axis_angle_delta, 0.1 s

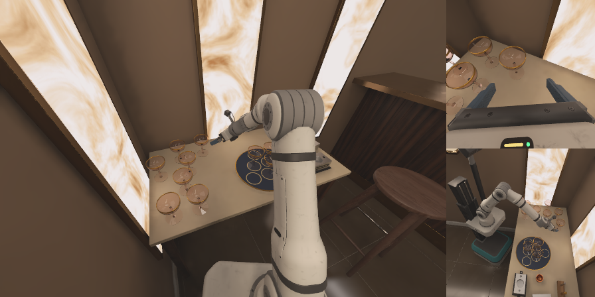R 701 205 161, 41 60 -69, 83 -56 0, 110. Base. Head 3 40. Camera 9 154 662, 77 3 -64, 4 -100 0

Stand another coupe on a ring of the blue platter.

position: 1.4 4.7 -0.2; rotation: 0.43 -0.28 -0.86 3.1
